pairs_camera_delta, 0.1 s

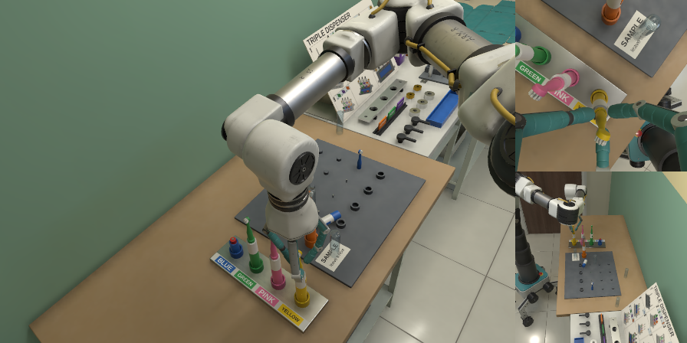R 79 175 707, 16 67 72, 81 33 -49, 18, tips 0 -15 198, 16 7 199, -11 9 198. Base. Camera 1610, -11 -73 -67

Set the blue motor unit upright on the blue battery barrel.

position x=-3 y=-18 z=-16 rotation rx=+0.0 ry=+0.0 rz=+0.1 grip=+23 thumb thumb_x=+0 thumb_y=-12 thumb_z=+1 index index_x=+9 index_y=+7 index_z=+0 middle middle_x=-12 middle_y=+5 middle_z=+1 | base forward=+0 left=+0 turn_left=+0.0
